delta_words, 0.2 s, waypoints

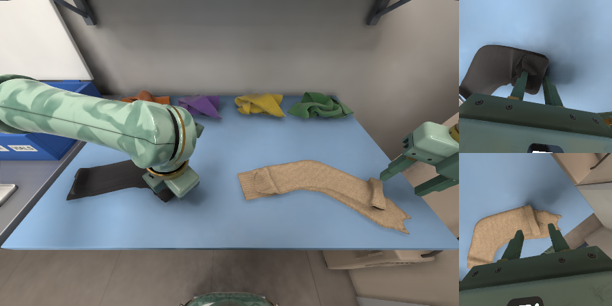R 363 282 158, 0 100 1, 82 1 -58, 50. L -133 335 181, -21 96 18, 73 28 -62, 32. Base. Head 0 50. Camera 1166, 0 77 64, 100 0 0

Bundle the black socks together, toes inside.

R right 0 L down 4 away 1 ccw 1 B500500500
